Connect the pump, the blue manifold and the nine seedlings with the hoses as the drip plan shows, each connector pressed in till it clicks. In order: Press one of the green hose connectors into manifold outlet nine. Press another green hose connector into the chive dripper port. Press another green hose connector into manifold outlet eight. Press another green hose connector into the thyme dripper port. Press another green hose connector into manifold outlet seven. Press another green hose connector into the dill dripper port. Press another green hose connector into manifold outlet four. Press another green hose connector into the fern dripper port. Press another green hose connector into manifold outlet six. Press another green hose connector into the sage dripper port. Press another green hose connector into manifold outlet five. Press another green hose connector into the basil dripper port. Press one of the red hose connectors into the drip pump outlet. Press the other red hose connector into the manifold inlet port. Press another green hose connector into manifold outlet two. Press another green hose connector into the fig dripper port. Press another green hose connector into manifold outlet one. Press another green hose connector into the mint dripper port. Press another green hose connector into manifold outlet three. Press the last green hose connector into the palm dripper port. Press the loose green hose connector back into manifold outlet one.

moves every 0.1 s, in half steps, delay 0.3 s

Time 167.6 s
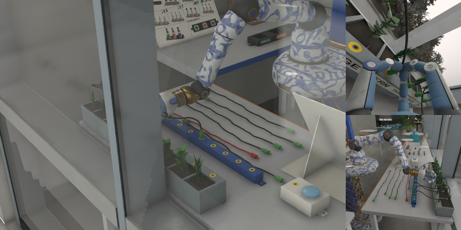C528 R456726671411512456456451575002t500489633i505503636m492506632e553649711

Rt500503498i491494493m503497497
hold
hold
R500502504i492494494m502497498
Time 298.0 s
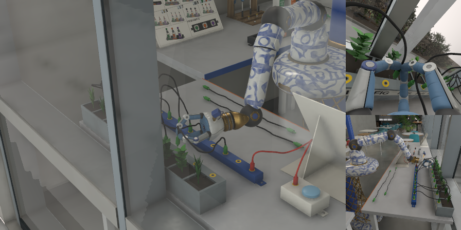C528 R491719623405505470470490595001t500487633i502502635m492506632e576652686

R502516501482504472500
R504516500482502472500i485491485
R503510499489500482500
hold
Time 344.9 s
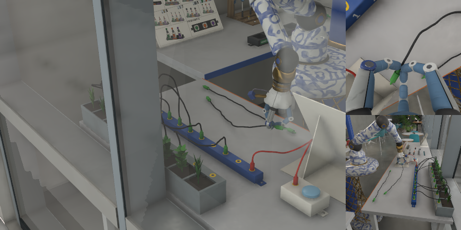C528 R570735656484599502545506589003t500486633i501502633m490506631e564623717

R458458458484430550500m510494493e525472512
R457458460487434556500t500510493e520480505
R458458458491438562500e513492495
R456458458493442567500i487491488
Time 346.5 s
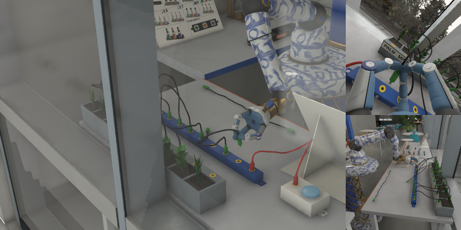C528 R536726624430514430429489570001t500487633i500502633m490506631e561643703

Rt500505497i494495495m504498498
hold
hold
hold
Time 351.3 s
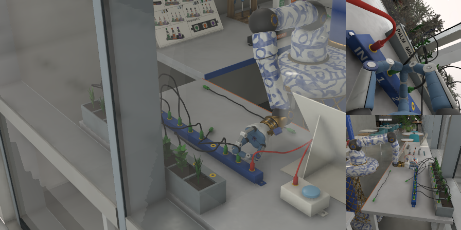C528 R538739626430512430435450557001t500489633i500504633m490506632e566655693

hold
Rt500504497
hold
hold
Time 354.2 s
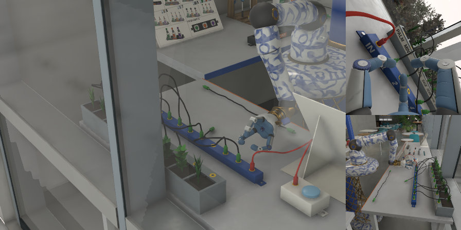C528 R547735635430514430434450556035t500475633i522513633m478513633e567650694

R439456613558510450500
R439460617554510446500
R445462618546510444500
R461466590532508451500
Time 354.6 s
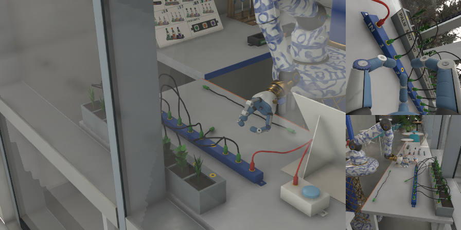C528 R545728653433544441427451547035t500475633i522513633m478513633e568623710

R471474557520506461500
R478480538512506468500
R478480534509504471500
R478478534511504472500
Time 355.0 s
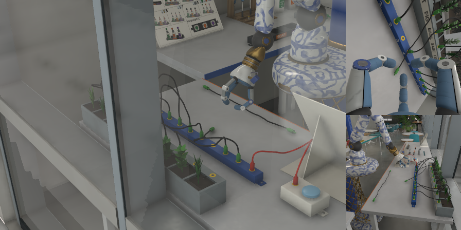C528 R535721675452580463414466538035t500475633i522513633m478513633e584600733

R468466531512508459500
R454446532515516443500
R456450519515522448500
R470478488510524469500
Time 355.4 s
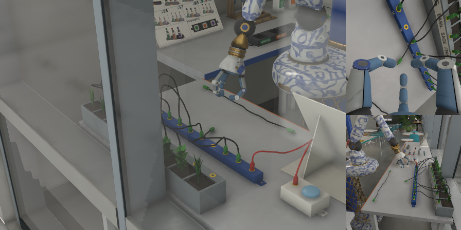C528 R531718682467590470410480538035t500475633i522513633m478513633e594597728

R487534470503518488500
R497590479502510496500
R498626495500504500500
R500636500
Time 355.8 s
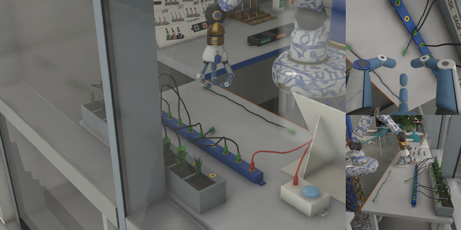C528 R524710686497598480413507550035t500475633i522513633m478513633e591602719

R502614501
R501580503
R501542503
R502516501
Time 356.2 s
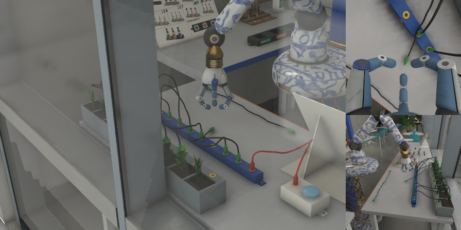C528 R524732683498598481416509554035t500475633i522513633m478513633e581612711

hold
hold
R497502501499498502500m501499500
R488510503496490509500i499499499m501499499
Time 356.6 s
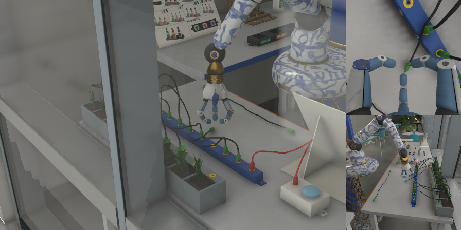C528 R524743683497598480416508554035t500475633i522513633m478513633e575618709

R479518503494480517500t500504498i495497497m505496497
R472522504492476523500t500501499i499499499m501499499
R473524505492476523500t500504498i495497497m506497497
R482526505493484515500t500500501i500500502m499501502
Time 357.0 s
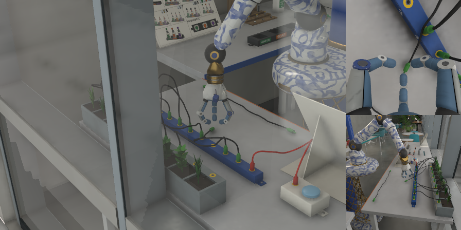C528 R523744683495598479414507551034t500475633i522513633m479513633e574618710

R493528501t500501500i498499500m502499500
R500526500t500500501i501501502m499500502
R500520500i499500500m501499500
R500512500t500504499i495497498m505497498
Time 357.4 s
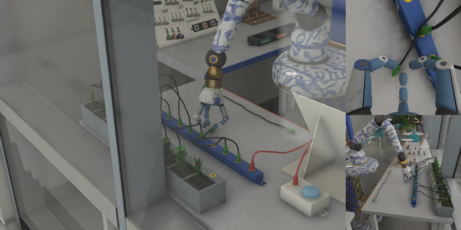C528 R518749684486595474408497538027t500477631i519511630m482510630e566620718

R500504500t500504501i497498501m503498501
Rt500504501i497498501m503498501
Rt500503501i498499502m503499502
Rt500504500i496498500m504498500
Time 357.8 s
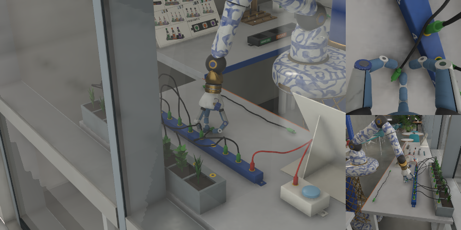C528 R518754684485595473407496537026t500478632i518511632m482510632e562623720

Rt500504500i496498500m505498500
Rt500504500i496497500m505497500
Rt500499500i496498500m499500500
Ri496497500m498500500
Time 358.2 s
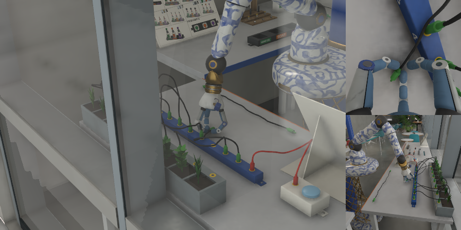C528 R518754684485595473407496537016t500483633i514508633m487508633e562623720

Ri495497500
Ri496497500
Ri495497500
Ri495497500
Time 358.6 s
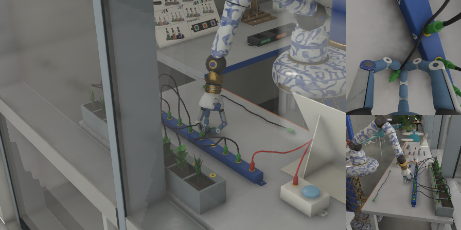C528 R518754684485595473407496537010t500484633i509506633m489507633e562623720

Ri495497500
Rt500502499i498499498m502499499
Rt500506497i494497494m507496496
Rt500510495i490494490m511494492
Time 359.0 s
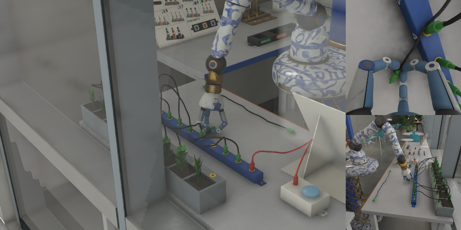C528 R518754684485595473407496537008t500483633i505503633m488507633e562623720

Rt500510494i488493488m512493490
R503500499t500507496i490494491m509495494
Rt500504498i493496495m504497497
R503500499t500503499i494496496m503498498
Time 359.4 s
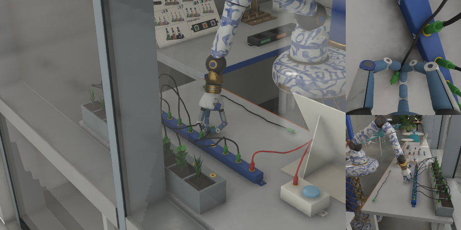C528 R518754684485595473407496537003t500485632i503502632m490505632e562623720

R503500499
R503500499
R503498499t500504498
hold
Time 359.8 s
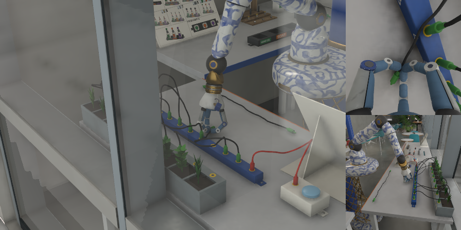C528 R518754684485595473407496537001t500486632i503502632m492505631e562623720

R502500501
hold
hold
hold
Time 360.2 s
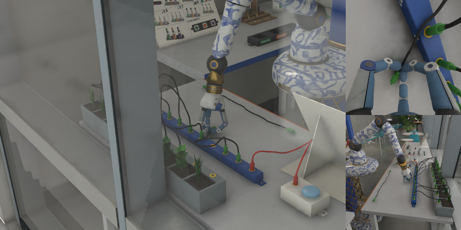C528 R518754683485595473407496537002t500486632i503502633m492505631e562623720

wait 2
R500498500t500503498i496497496m503498498
R500496500t500497500i505503499m496502500
R500494500t500490501i516508500m489506501
R500494500t500488501i519510500m487508501
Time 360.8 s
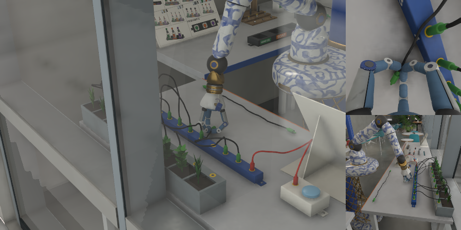C528 R519754684485595473407496537002t500486632i503502633m492505631e562623720

R500494500t500490501i517509501
R502496501t500496500i509505501
R509494509504498500500
R519494516507496499500i500501500
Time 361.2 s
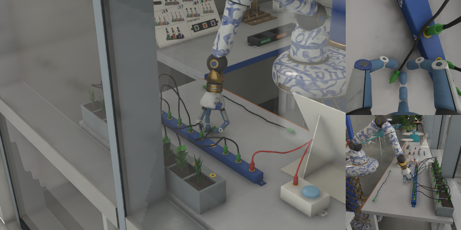C528 R519753684485595473407496537022t500478633i514508632m484509632e563622720

R522492519508496497500
R520494518508496497500
R514496513i500499500
Ri500499500
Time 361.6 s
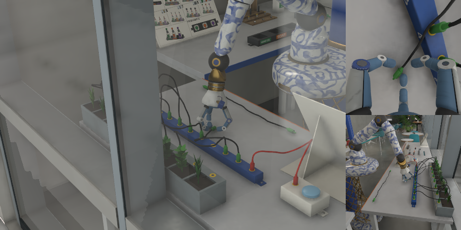C528 R521752685486596475407496536035t500474633i523513633m478513632e565620719

R501500503501500498500
hold
hold
hold
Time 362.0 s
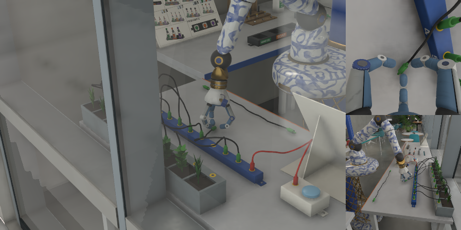C528 R524751688488597478406496534035t500474633i522513633m478513632e567619718

R482502496502508496500t500503500i497499500m502498500
R467508496504514491500t500502499i497499499m502498499
R473518496503512493500t500505498i494496497m506496497
R489526499t500503500i498498500m503499500
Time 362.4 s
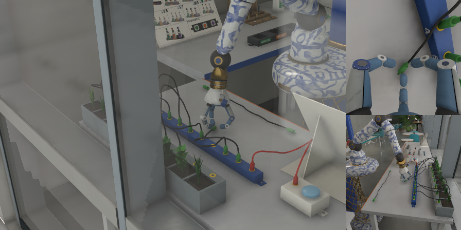C528 R523751688488597478406496534035t500474633i522513633m478513632e567619717

R497526501t500501499i498498499m502499499
R500520500t500499501i500500502m500500502
R503512499t500503501i497499501m502499503
R503510497m500500504
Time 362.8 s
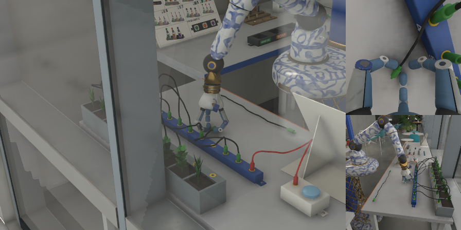C528 R519755687491598480408500540026t500478631i518510631m482510631e566624712

R504510495t500504501i496498500m500499504
R505510494t500504501i496497500m500499503
Ri496497500m500498503
R505510494t500503501i496498500m500498503
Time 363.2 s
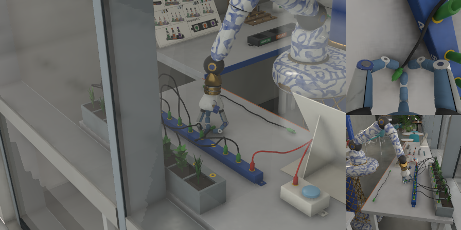C528 R519756688490598481409499540020t500481632i516509633m486509629e566625712

Rt500497501i495498500m496500503
Ri495498500
R504508495i496497500
R504508495i496497500
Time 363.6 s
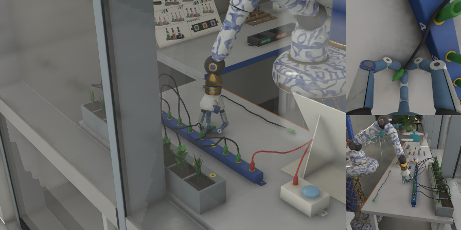C528 R520756688490598481408499540012t500485632i512506633m488510630e566625711

R504508495i496497500
Rt500503499i496498497m500497501
Rt500507497i493496493m505494498
Rt500510495i490494490m508492495
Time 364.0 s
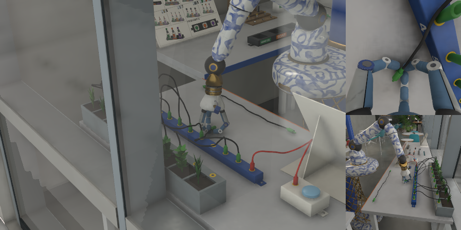C528 R520756687490598481408499540011t500483632i507504633m488510629e566625711

Rm507493496
Rt500506498i492496495m506494497
hold
Rt500505498m507494496
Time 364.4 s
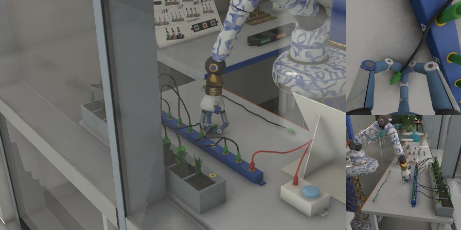C528 R520757687490598481408499540001t500488629i502501628m491508628e566625711

R502504496t500501499i498499497m503496498
R502500496t500495501i508504501m496500502
R502498496t500490503i516509503m491503504
R501496498t500490503i516510503m490504504
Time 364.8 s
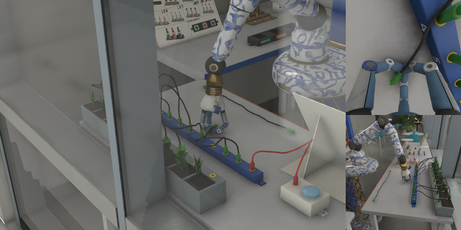C528 R520757687490598481408499540000t500490630i501501629m491507628e566625711

R500496500t500493502m490504504
R499496502m491504503
R499496502495500502500m493503503
R499494502489500504500m494503503
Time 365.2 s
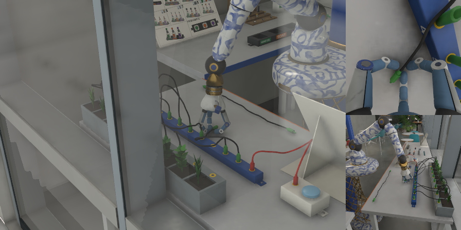C528 R520756687491598481408499540016t500482632i513507631m487508630e566625711

hold
R497496501
Rm498501501
Rm500500501
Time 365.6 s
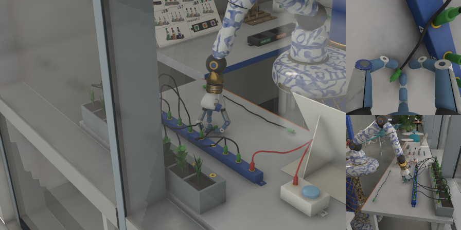C528 R520755687489597477409499541028t500479633i518511632m479512633e565623715

hold
Rm501499500
Rm502499500
R500502500t500502500i499499500m503499499
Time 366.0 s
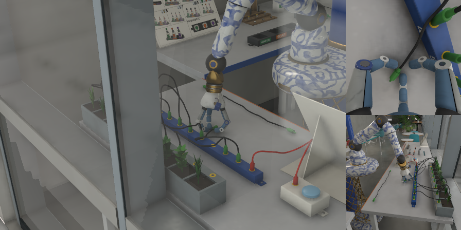C528 R520754687489596476409500540029t500479633i518511632m478512634e564623717

R505502504500502500500t500505500i496498500m506497499
R507502510500506500500m506497499
R507502508500506500500t500504500i496498500
Rt500504500i496497500m505497499
R503500499i496497500m505497500
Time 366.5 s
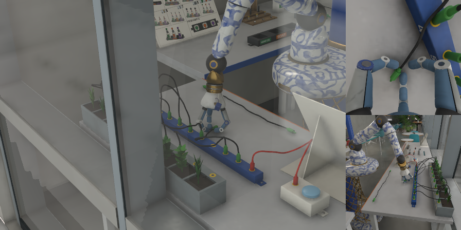C528 R520755687489596476409500541025t500480633i517510632m481511633e564623717

Rt500498500i496497500m500500499
Ri496498500m499500499
Ri496498500
Ri496498500m499500500
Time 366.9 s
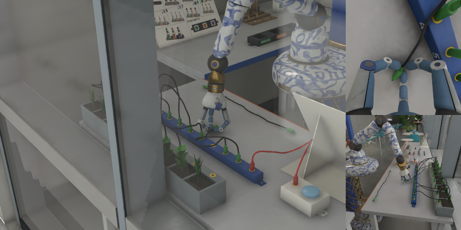C528 R521755688488596477410499543013t500485633i512507632m487508633e564622718

Ri496498500
Ri496497500
Ri496497500
Ri496497500
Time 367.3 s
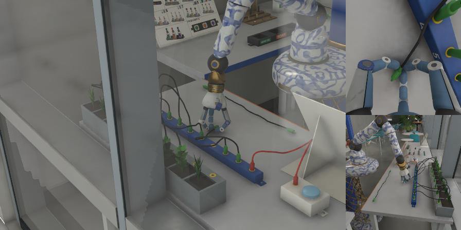C528 R521755688488596477410500543013t500482633i508505633m486508632e564622718

Ri495497500
Rt500504498i497498497m503498498
Rt500508496i493496493m508495495
Rt500510495i492495491m510494494
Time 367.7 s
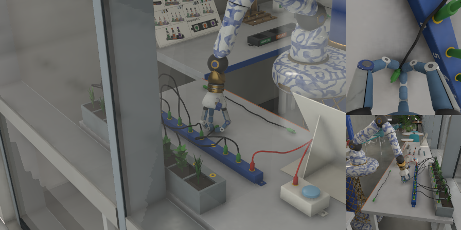C528 R521755688488597477410500543010t500482633i503502633m486508632e564622718

Rt500506497i494496495m506497497
Rt500506497i493495494m505497497
Rt500507497m505496497
Ri492495494
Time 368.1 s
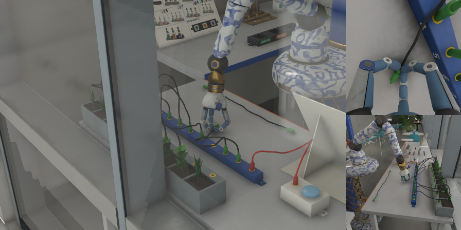C528 R521755688488597477410500543003t500485632i502502631m490506630e564622718

hold
Ri492494493m506496496
Rt500507496
R500496500i491494493
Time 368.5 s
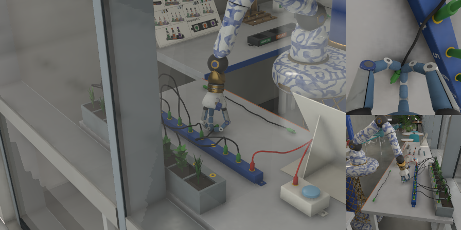C528 R521755688488596477410500543003t500486632i502502632m491506630e564622718

R500492500
R502490501
R502486501
R500480500
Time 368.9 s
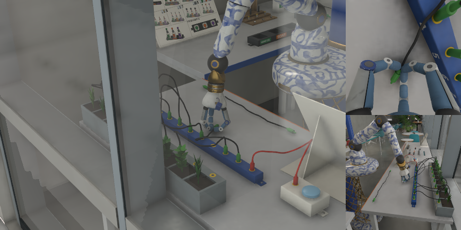C528 R521755688488596477410500543002t500486632i502502632m491506631e564622718

R500474500
R500468500
R500468500
R500478500
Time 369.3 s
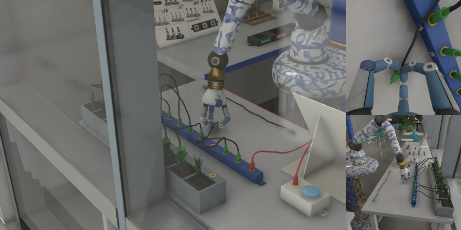C528 R521752688488596476410499543002t500486632i502502632m491506631e566620718

hold
hold
hold
R501480498
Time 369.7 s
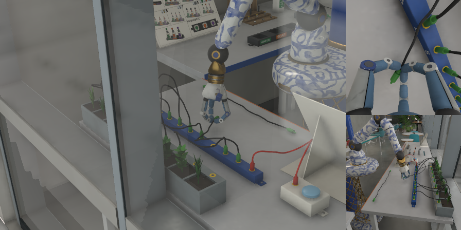C528 R521746688488596476410499543002t500486632i502502632m491506631e570616717

R503456499
R509420495
R516394490498504499500t500508496i491494492m507495496
R534388469496510498500t500509495i489493491m508495494
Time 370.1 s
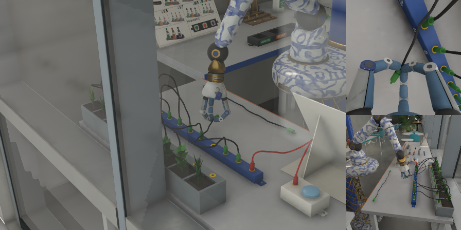C528 R521745688488596477410499543002t500486632i502502632m491506631e571615717

R554396450493514501500t500509494i488492489m509494493
R565410426486520516500t500510494m510493493
R563418412478526529500
R547428398466526540500
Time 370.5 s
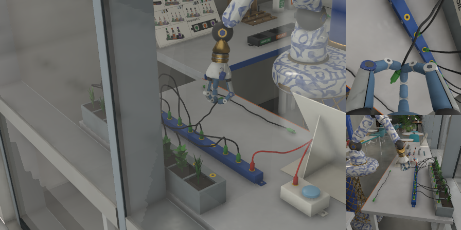C528 R525725685487596475411500546002t500486632i502502632m491506631e585605719

R525436393460522543500i487492489
R498444391459520545500
R476444385458518544500e466514487
R457448379457514542500
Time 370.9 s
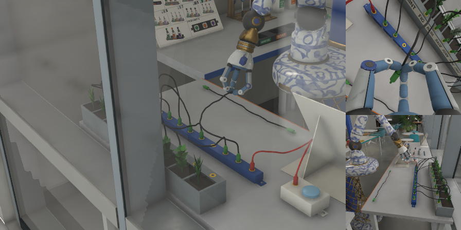C528 R537707667466587464420494560001t500487632i502502632m491506631e604595724

R445456380457512540500i487492489
R429468386459510541500
R420480388462508544500
R412500391469506543500t500510494m510494492
